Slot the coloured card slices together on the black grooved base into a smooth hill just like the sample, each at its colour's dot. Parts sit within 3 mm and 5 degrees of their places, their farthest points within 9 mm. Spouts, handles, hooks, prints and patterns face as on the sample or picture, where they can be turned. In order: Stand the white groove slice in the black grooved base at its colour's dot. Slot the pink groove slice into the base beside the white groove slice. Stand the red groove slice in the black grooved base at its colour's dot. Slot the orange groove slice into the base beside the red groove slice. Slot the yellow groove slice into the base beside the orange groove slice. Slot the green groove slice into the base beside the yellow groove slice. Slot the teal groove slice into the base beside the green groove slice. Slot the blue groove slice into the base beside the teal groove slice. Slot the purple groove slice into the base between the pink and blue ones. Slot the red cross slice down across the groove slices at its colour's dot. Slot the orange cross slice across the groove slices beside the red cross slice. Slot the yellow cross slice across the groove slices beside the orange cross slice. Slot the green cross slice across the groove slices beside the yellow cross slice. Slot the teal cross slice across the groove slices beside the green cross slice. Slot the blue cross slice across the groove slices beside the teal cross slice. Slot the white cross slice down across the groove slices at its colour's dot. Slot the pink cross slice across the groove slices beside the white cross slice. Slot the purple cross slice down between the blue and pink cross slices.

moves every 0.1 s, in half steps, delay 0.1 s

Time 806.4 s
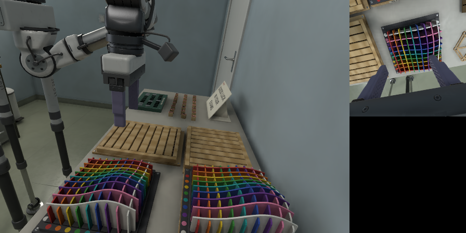C526 R477546345501600500489500401077e468501434

hold
hold
hold
hold
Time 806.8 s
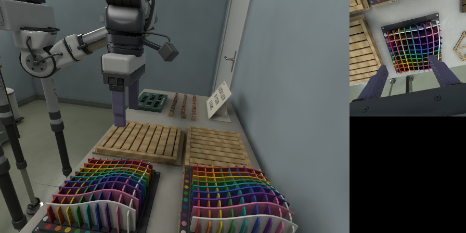C526 R477546345501600500489500401077e468501434

done
